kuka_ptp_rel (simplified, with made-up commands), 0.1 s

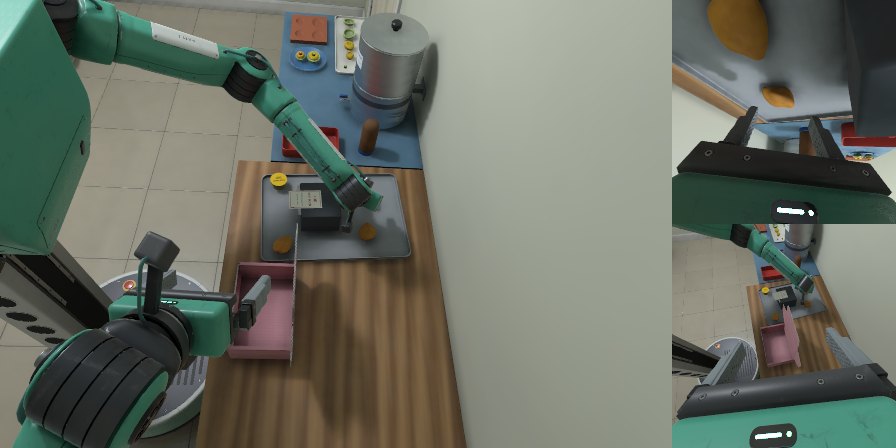R joints 46 63 -10 127 -66 85 -29, 441 -247 560, 21 72 -66, 98 -12 18, 110. L joints 60 21 -88 61 31 -82 -67, 727 261 68, 30 54 -78, -86 51 2, 70. Torso joints 763. Base. Camera 540 -466 1043, 8 54 -84, 100 -1 9

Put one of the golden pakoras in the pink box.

L: PTP_REL {A1 -0.14, A2 -0.79, A3 -0.05, A4 -1.42, A5 -0.07, A6 0.55, A7 -0.27}
L: GRIP(74.9)
